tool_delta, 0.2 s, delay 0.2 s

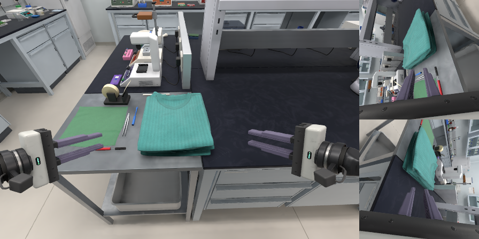R 237 394 313, -57 48 67, -8 -84 53, 26. L -260 394 301, 54 47 70, 2 83 -56, 26. Base. Head 0 45. Camera 1375, 0 70 71, 100 0 0

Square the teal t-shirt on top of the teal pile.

R493504494500503501500 L494495495499503500500
